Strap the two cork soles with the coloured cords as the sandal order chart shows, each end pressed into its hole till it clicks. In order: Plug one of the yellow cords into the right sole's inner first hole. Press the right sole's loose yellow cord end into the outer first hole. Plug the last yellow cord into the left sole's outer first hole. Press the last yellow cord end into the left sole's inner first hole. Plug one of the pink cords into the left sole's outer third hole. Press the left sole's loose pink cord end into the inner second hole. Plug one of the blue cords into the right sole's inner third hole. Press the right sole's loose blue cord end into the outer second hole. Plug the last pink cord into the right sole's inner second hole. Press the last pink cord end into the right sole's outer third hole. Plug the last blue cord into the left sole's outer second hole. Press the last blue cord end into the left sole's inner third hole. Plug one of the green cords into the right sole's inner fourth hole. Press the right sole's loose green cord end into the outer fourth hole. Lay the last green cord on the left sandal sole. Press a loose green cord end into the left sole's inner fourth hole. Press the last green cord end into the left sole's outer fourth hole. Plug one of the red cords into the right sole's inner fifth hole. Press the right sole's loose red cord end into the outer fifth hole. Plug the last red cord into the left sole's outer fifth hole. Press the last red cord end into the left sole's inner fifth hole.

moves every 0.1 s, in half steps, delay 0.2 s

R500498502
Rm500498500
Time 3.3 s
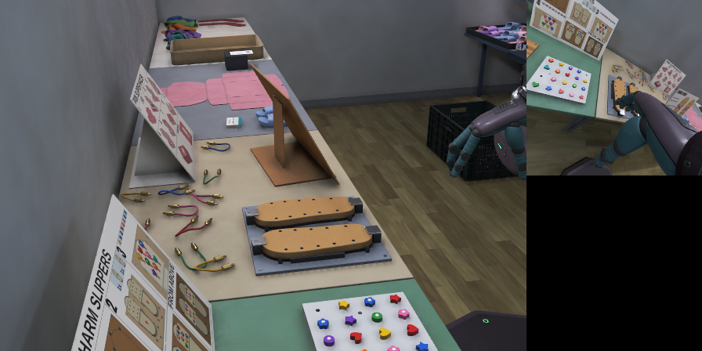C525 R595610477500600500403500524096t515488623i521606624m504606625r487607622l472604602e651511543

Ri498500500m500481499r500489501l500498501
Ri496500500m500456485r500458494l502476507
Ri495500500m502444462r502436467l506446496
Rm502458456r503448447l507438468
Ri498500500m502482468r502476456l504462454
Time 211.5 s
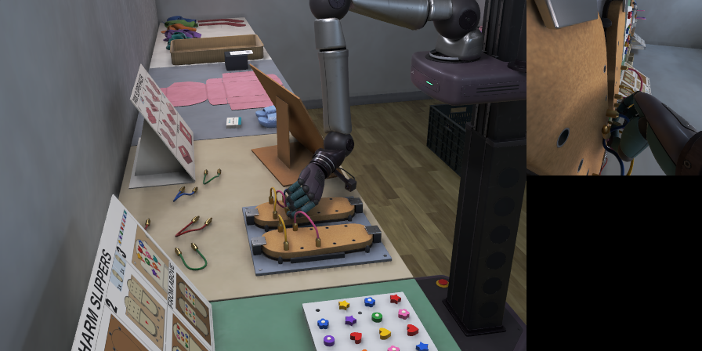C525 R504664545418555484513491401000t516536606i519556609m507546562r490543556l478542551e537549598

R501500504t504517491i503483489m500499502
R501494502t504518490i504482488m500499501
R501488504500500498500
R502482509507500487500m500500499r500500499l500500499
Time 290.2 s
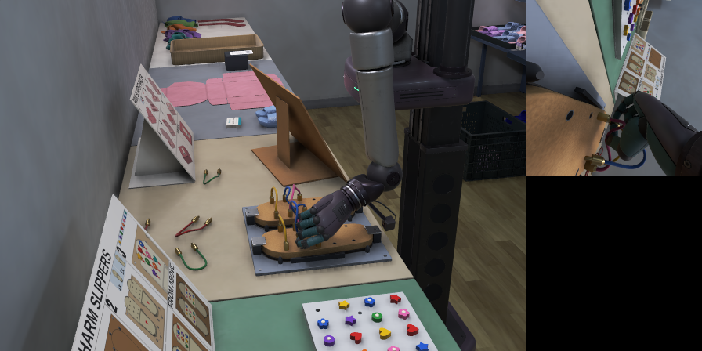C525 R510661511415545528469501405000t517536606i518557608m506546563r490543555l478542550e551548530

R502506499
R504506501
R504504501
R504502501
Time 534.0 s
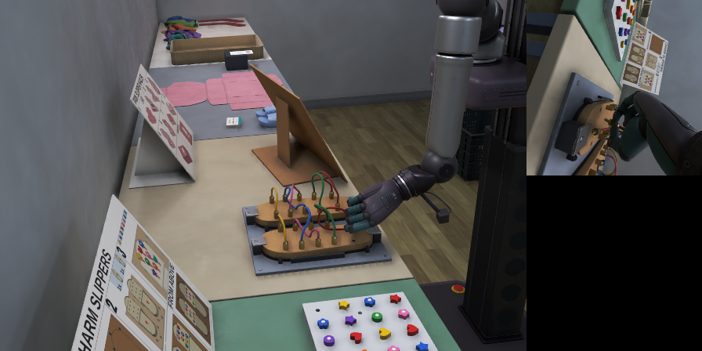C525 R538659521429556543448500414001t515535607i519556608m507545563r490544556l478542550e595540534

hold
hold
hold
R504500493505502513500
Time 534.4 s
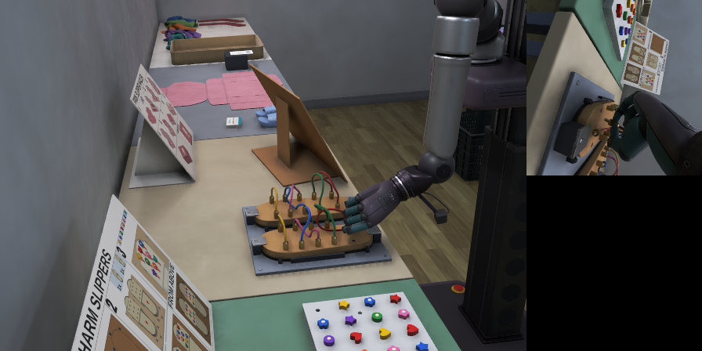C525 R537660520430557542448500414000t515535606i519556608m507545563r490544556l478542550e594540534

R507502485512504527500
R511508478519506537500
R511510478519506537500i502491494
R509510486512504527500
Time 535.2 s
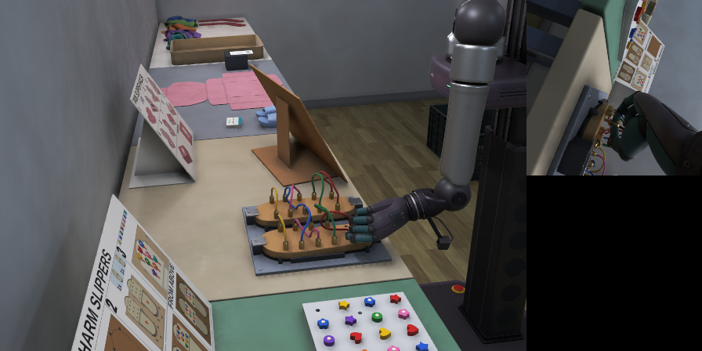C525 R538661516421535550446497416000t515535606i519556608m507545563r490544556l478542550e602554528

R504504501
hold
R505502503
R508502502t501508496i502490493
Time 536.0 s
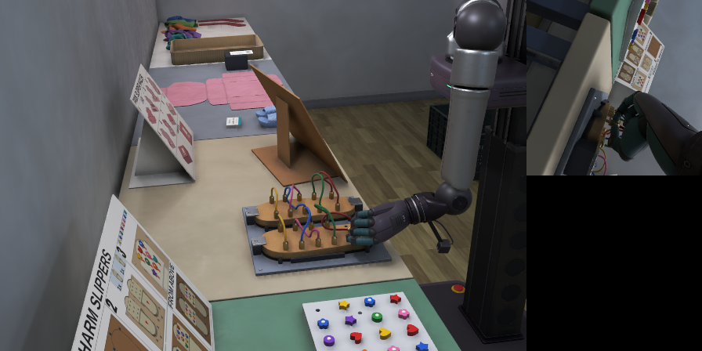C525 R539662516421534550446497416000t515536606i518556608m507545563r490544556l478542550e603555528

R506502499
R505504503
R503504505i504483487
R503506505
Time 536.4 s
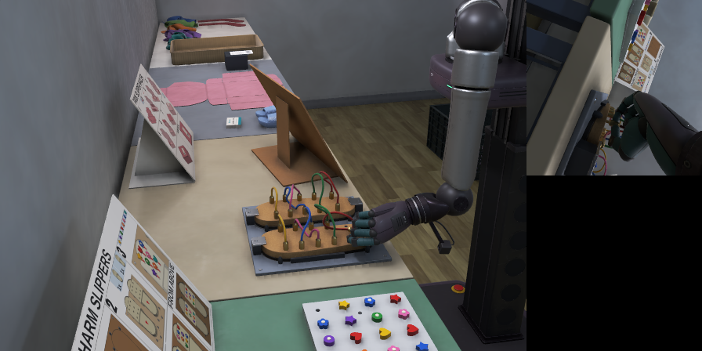C525 R539663516421534550446497416000t514536606i519556608m507545563r490544556l478542550e603556527

R505506505
hold
hold
R505502503t503513494i504484489
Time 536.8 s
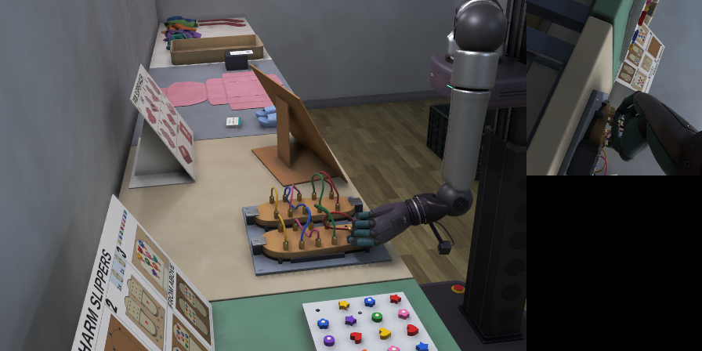C525 R539663516421534550446497416000t514536606i519557608m507545563r490544556l478542550e603556527

R504502501t502510496i503487491
R506502499t502508497i503488492
R508502500t502506498i503490493
R508502500i502491494
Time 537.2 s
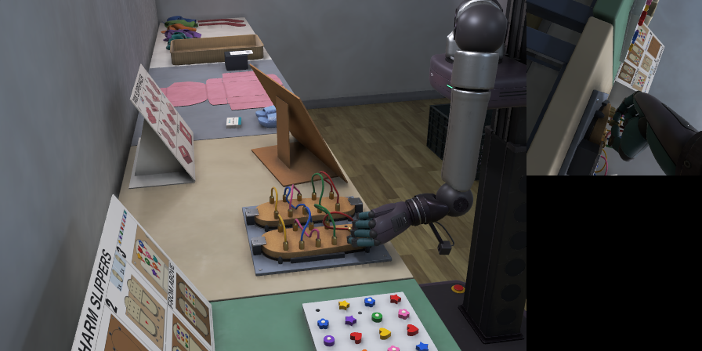C525 R539663516421534550446497416000t514536606i518557608m507545563r490544556l478542550e603556527

Rt502505498
R503500505502500500500i498493495
R499498504t503505498i500494496
R497498503t503503499i500497498
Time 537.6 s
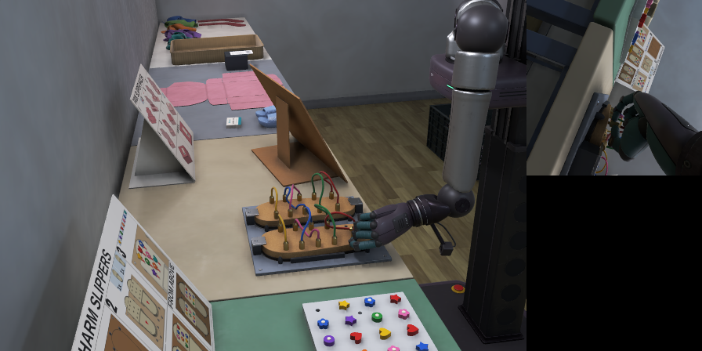C525 R540664516421535550446497416001t514535607i519556608m507545563r490544556l478542550e603557527

Rm500499502r500499502l501499502
Rm500499503r500499503
Rm500499503r500499503l501499503
Rm500500502r500499502
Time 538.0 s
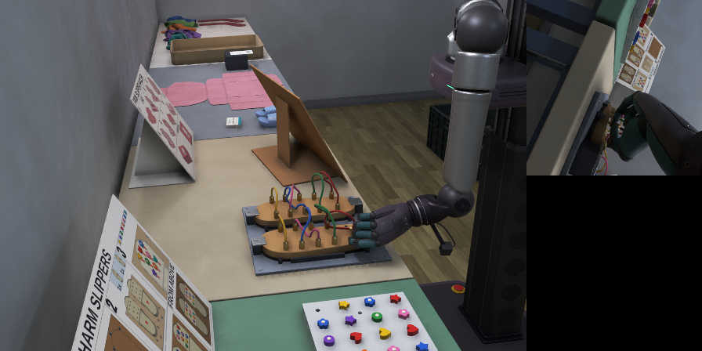C525 R540664516421534550446498416001t516534607i519556608m507545564r490543557l478541551e603557527

hold
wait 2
R502500502t501506497i501495497m500500501r500500501l500500501
R503502503t502509496i502493496r500500499l501500500
R505504503t502510495i502491495m500500498r500501498l500500499
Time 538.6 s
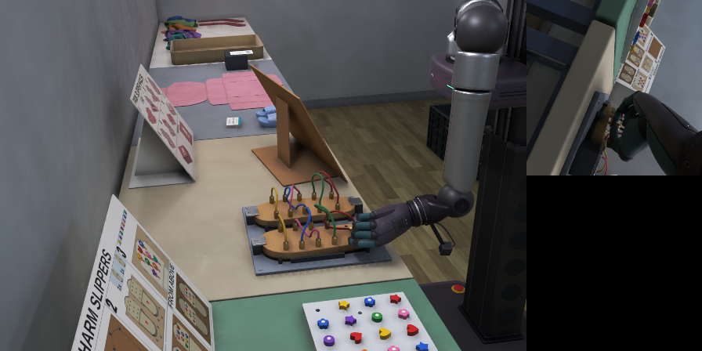C525 R540664516421534550446498416001t516534607i519556608m507544566r490542559l479541554e603557527

Rt502511494i502490494l500501498
R505506503t502513493i501489493m500500497r500501498
R503506503t503515492i502487492m500501498r500501498l500501498
Rt504516491i503485490
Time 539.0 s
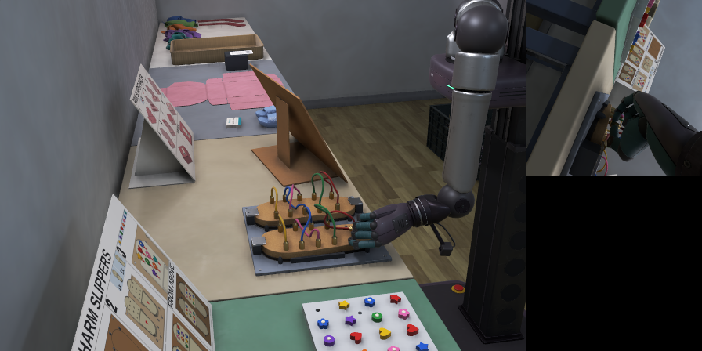C525 R540664516420534550446497416000t515535606i520557608m507544565r490543558l478541553e603557527

Rt504518489i504483488
R502502502t504520487i504482487
R500500502t503516491i503486491
R500498502t501506497i501495497
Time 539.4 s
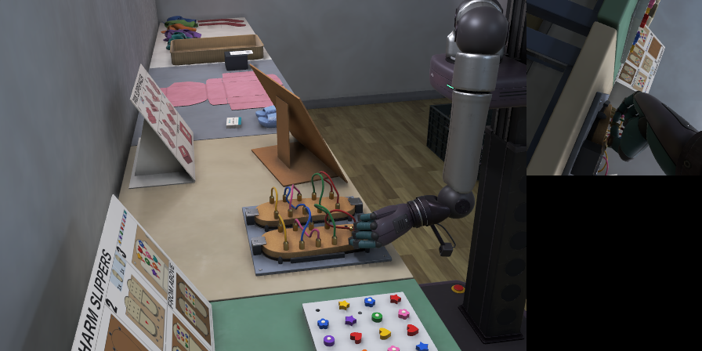C525 R540664516420534550446497416001t515535607i518557608m507545563r490543556l478542551e603557527

R500496502t500499500i500501500
R495488503t500496501i499503500
R491476504t500495500i499504500
R490470506
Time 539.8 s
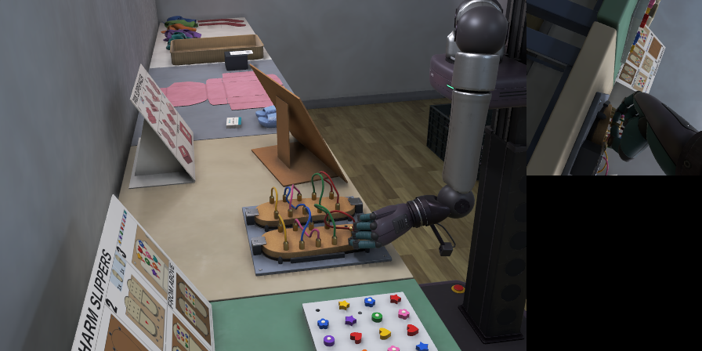C525 R540664516421534550446498416002t515535606i519557608m507545563r490543556l478542551e603557527

R495472505
R499480504t501501500i500502500m500499505r500498503l500498504
Rt502501500m500500506r500499503l500499503
R502496502t502501500m500500506r500498507l501498506
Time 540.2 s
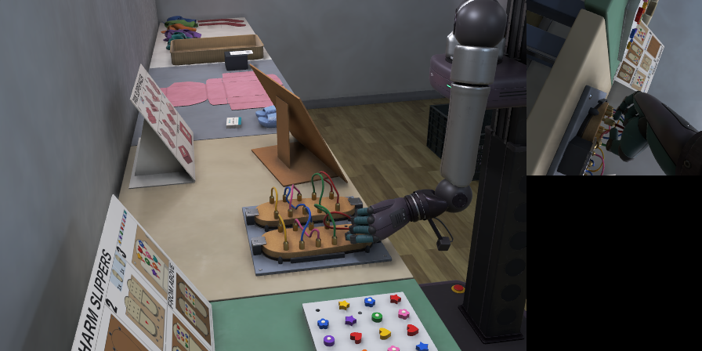C525 R538660516420534550446497416008t515530606i518561608m507545563r490543556l478542551e603552528

Rt502505500i501495500m499499507r500498508l501499506
hold
Ri500495500
Rt500502500i500495500m500500501
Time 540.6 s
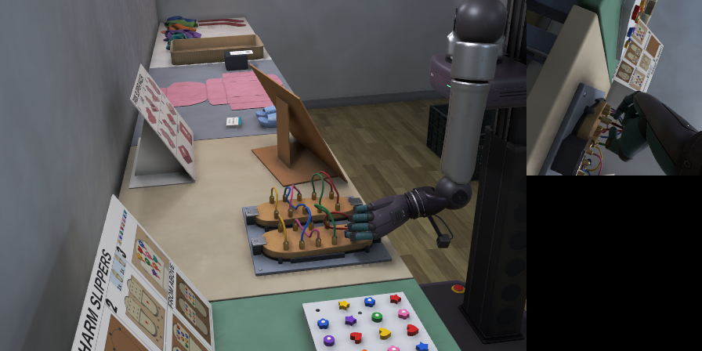C525 R538659516421534550446498416006t517532607i518562608m506544571r490541563l479539557e603552528

Ri500495500
Rt500502500i501495500
Rt500503500i501495499
Ri501495499
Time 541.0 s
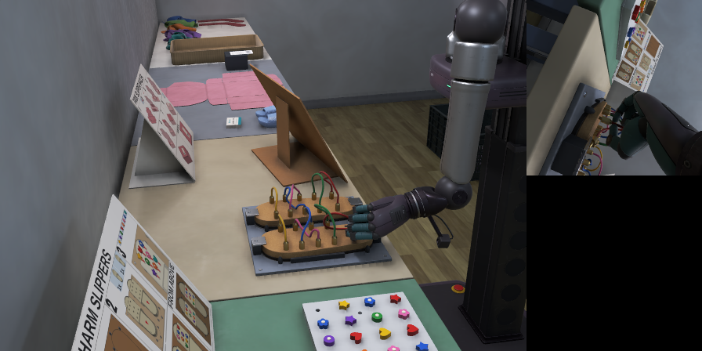C525 R538659516421534550446498416000t517536607i519554608m506543574r490540566l479539559e603552528

Rt500505499i500494498
Rt500501499i500498499
Rt501509495i502491494m500500499r500501498l500500499
Rt503516489i504485488m500500497r500500497l500500497
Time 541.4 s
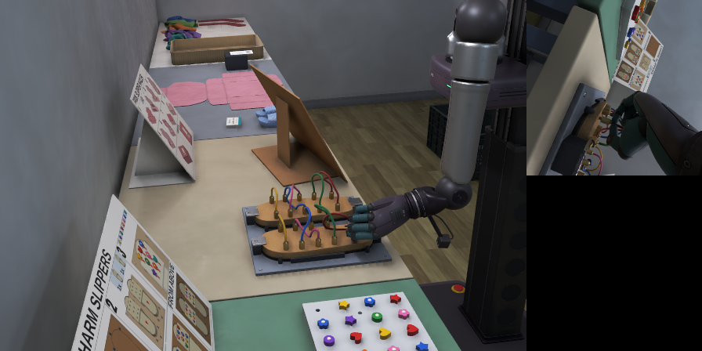C525 R538659516421534550446498416000t517537608i519553609m506543574r490540566l479539559e603552528

Rt504521486i505481485
R502502502t503519488i504482487m500500497r500500497
R502504500t502514492i503487491m500500497r500500497l501501498
R504506501t501508496i502492495m500500497r500500497l501501498
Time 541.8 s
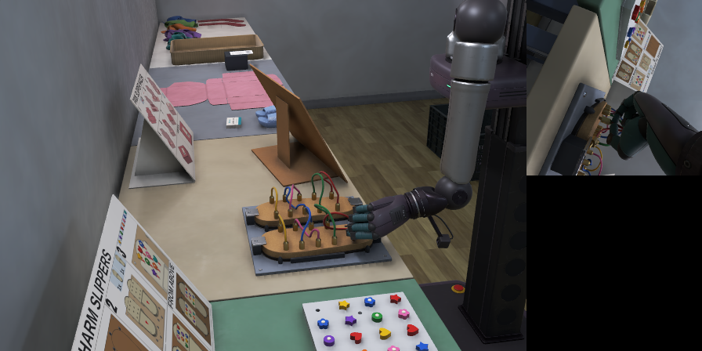C525 R538659516421534550446497416000t518539605i519550607m506543571r490540564l479539557e602552528

R503506503t501510495i502490494m500500497r500500497l501501498
R505508503t502512493i503488492m500500497r500500497l500500498
R505510503t502514491i503486490m500500497l500500498
R505512503t503516490i504485489m500500497r500501497l500500498
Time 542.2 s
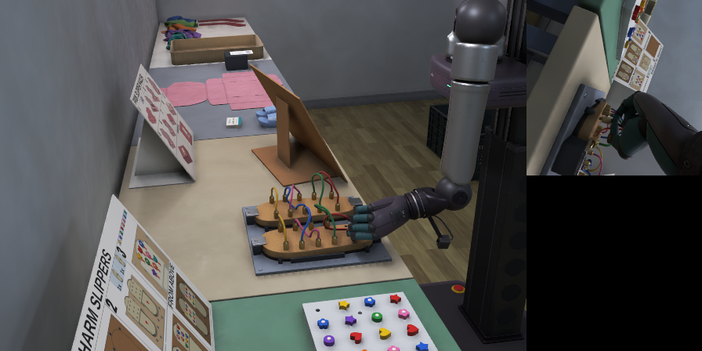C525 R538659516420534550446497416000t517539606i519551607m506543567r491540560l479540554e602553528

R505514505t503518488i504483487l500501498
R505516505m500501498
R505518505t502515491i503485490r499501499
Rt502512493i503488492m500501500r499502500
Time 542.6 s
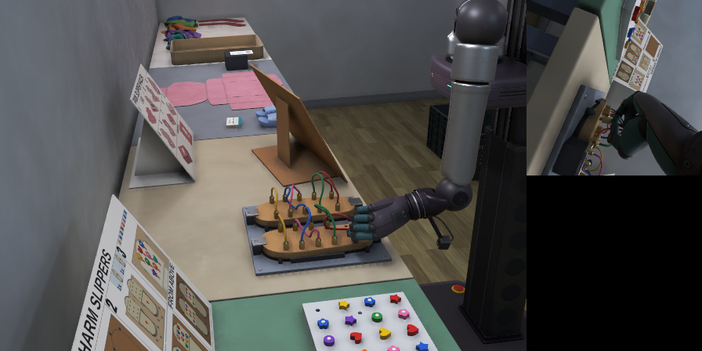C525 R539659516420534550446497416000t517540605i519551607m506543564r491541557l479541552e603553528

Rt502510494i503489493m500500501r499501501l500500501
Rt502511494i503488493m500500502
Rt502512493i503487492
R505518507
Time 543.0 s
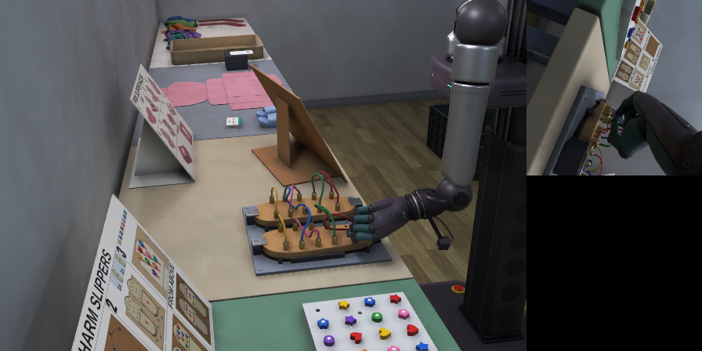C525 R539660516420534550446496416000t517540605i519551607m506544564r490542557l478541552e603553528

Rt502513492i503486491
R505514507503500497500
R503506507505500495500t502514491i503485490
R503500507507500495500t502512493i503487492r500500501
R503496507t501505496i501496496m500500502r500499503l501498502
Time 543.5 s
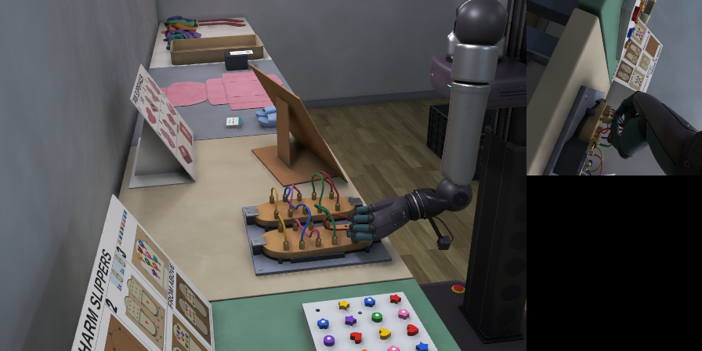C525 R539660516421534550446497416000t517540605i519551607m506544565r490542558l478541552e602553528

R501496504t500496500i499506500m500501505r500499506l500499504
R501496504t500492501i499510500m500499504l500498505
Rt500491501i498511501m500500503l500499504
Rt500494501i499509501m500500502r500500502l501499503
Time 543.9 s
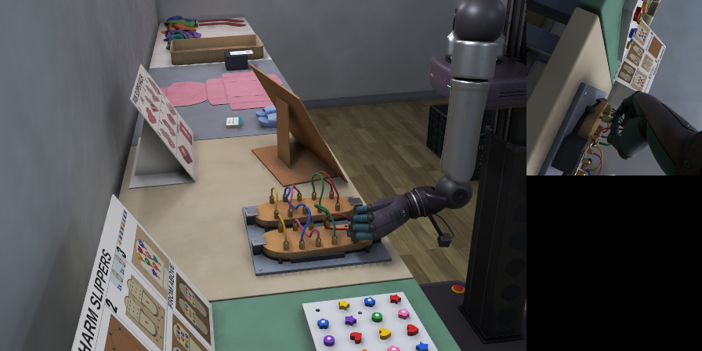C525 R539659516421534551446500416000t517537605i519556607m506545569r490541563l478540556e602551528

Rt500504501i500497501m500500505r500499502
Rt500504500i500495500
Rt500504500
Rt500502500i501494500r500500501
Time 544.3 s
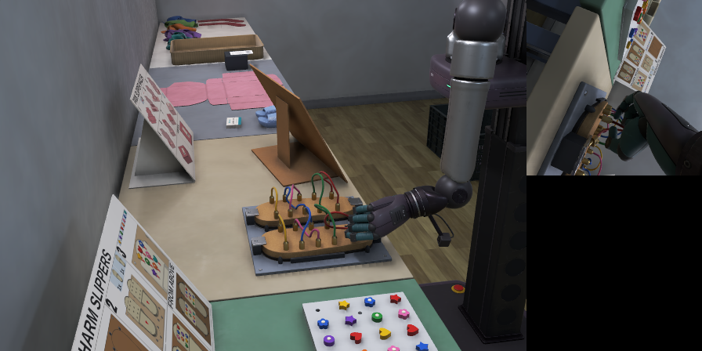C525 R539659516421534551446500416002t517535607i518560608m507544574r490540565l479539559e602551528

hold
Rt500501500i501495500
R502498502t500502500i501494499
hold
